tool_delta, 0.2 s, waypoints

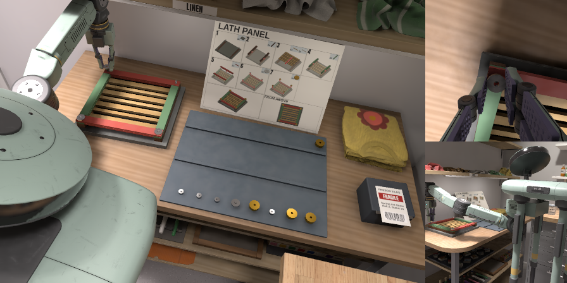R -308 795 974, 0 100 0, 100 0 5, 22. Base. Camera 1682, 6 77 63, 100 -8 0

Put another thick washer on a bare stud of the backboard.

R500500505500500500491 B500500500
